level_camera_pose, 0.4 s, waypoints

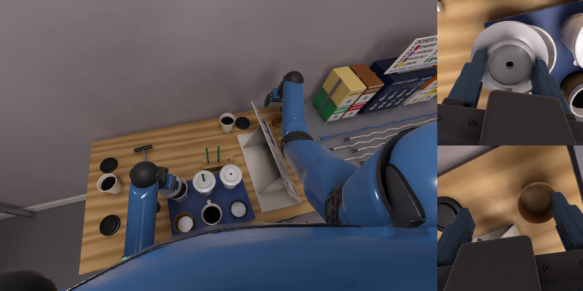R 296 739 672, 0 95 32, 100 0 1, 94. L -195 710 233, 3 98 20, 99 0 -13, 56. Base. Head -14 60. Camera 884, 0 87 50, 100 0 0
R574685418500595532600500501094 L451678308503598520599500487056 B500500500 E500500

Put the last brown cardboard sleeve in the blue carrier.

R585699414502590543600500495094 L451678308503598520599500487052
